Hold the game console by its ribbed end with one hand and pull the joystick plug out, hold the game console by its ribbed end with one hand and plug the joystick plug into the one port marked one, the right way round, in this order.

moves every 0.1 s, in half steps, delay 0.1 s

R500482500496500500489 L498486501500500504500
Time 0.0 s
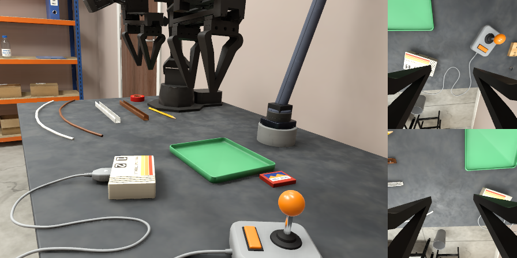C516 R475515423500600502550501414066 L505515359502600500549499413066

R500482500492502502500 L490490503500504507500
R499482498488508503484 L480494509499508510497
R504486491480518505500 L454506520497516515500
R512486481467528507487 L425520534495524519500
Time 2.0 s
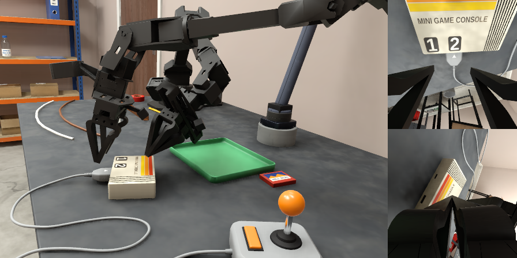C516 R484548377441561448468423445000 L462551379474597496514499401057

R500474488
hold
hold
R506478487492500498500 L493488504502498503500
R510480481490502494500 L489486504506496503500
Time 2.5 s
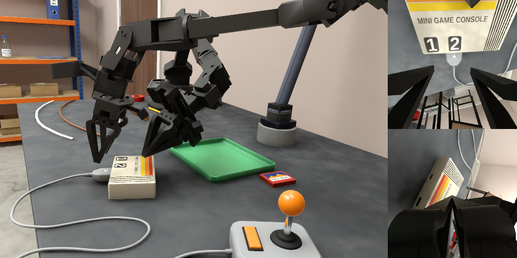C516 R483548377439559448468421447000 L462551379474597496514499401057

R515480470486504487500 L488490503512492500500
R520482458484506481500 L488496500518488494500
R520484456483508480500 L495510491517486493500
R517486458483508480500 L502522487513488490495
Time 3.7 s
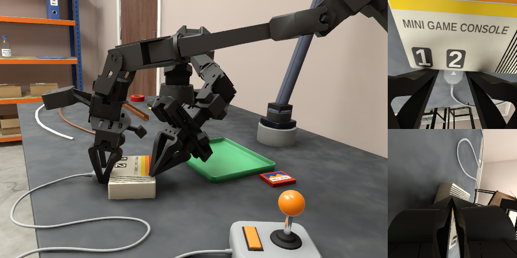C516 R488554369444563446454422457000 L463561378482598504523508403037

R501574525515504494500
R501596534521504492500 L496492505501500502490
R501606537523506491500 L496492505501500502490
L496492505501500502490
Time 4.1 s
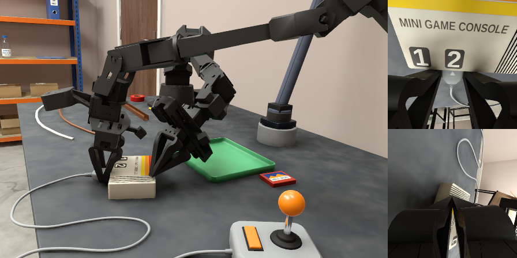C516 R488554369444563445454422458000 L463561378482598504523508403029

R501608537
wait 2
R500612539525506492500 L496492505501500502510
R501618541 L496492505500500504507
L493490504
L491488505501500506484
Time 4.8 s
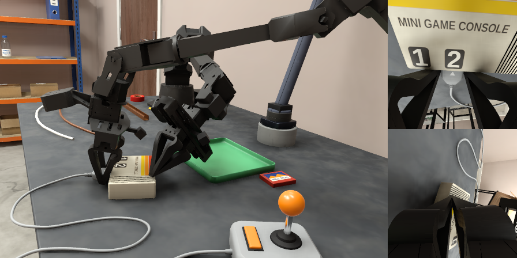C516 R488554369444563445454422458000 L463561378482598503523508403036

hold
hold
hold
L493486504500500504490
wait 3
L490478506501500506511
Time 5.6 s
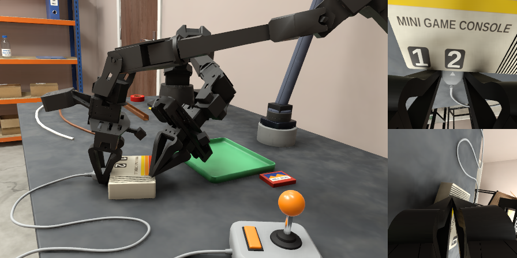C516 R488554369444563445454422458000 L463561378482598503523507403029

L488470507501500509500
L483462507502500511500
L481454507503502512500
L479450508
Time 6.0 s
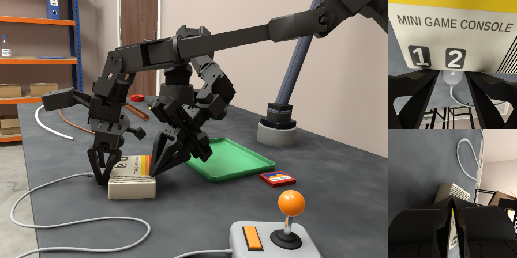C516 R488554369444563445454422458000 L463561378481598503523507403040

L477446509504502514500
hold
hold
L489456504502500508497
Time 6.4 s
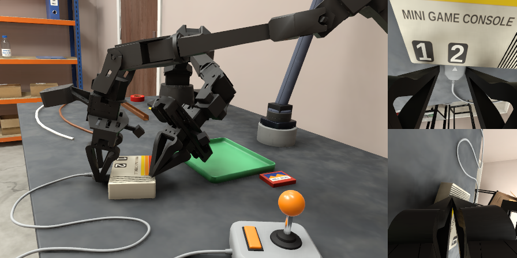C516 R488554369444563445454422458000 L462560378480598503523508403040

L491458501503500505480
hold
hold
hold
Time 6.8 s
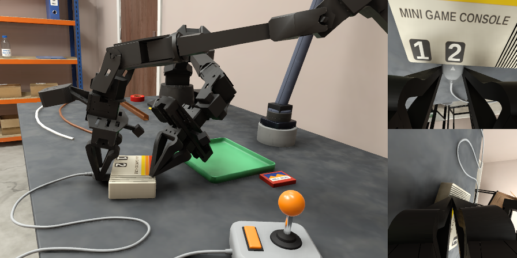C516 R488554369445563445454422458000 L462560377481598503523508403029

L490462506504500507490
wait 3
R513618539525504492500 L483468503502496508500
R525618539525500492500 L477472500
R537620539 L470472497499506510500
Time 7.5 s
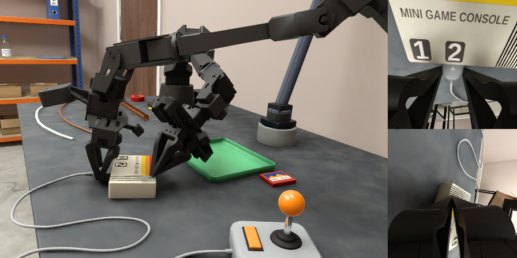C516 R488554369445563445454422458000 L462559377481598504523508403029

R545620538524498490500 L464468493499514514500
R548620539 L463464492506486515500
L464464491513456514500
L463464489508476514500
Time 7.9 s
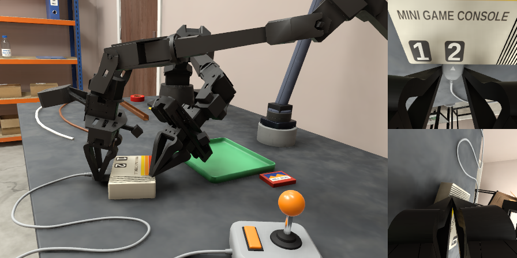C516 R488554369444563445454422458000 L461560378482598504519507402029

L466464494499518514500
L468464498501506513500
R548620539 L472466496509472511500
L480476493504486507500
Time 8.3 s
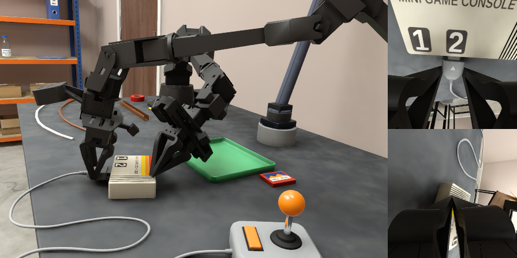C516 R488554369445563445454422458000 L459558377479598504522509403029

L484480496495524507500
L486480499497512506500
L488480500506476503500
R544618539 L490482499505488504500
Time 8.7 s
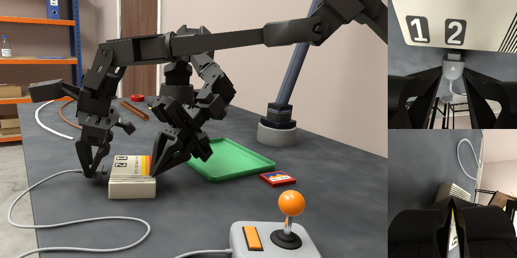C516 R488554369445563445454422458000 L457558376478597504523509403029

R542618540 L491482501496526505500
R539618540 L492482502498514504500
R535618540525500492500 L492484502505476501500
R528618539 L493484504505480501500
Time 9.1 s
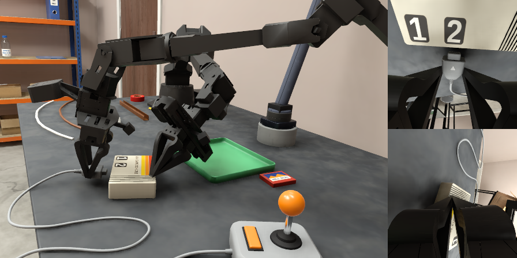C516 R488554369445563445454422458000 L457558376478597504522509403029

R520618539525502492500 L491484505498516501500
R512618540525504492500 L493484508496528500500
R505618541525506492500 L493484508497514499500
R504618542 L493482508
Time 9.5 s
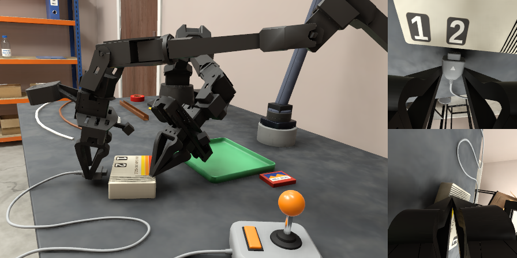C516 R488554369445563445454422458000 L457559377480598504523509403029

hold
hold
hold
R503618540 L491484512502500503500
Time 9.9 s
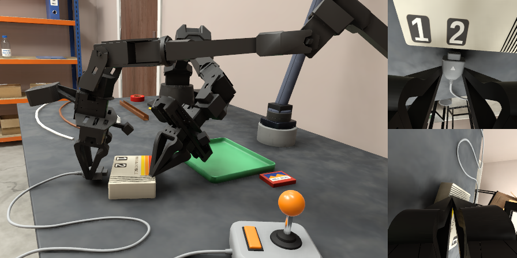C516 R488554369445563445454422458000 L457559377482598504523508403029

L490484522501500502500
R501618541 L487484533
L487482545
L488480546
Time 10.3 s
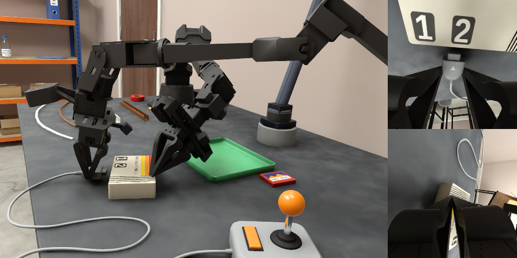C516 R488554369445563445454422458000 L457559378483598503524508403029

L491476540
L493468527501500506500
L495462515502500508500
L497462506
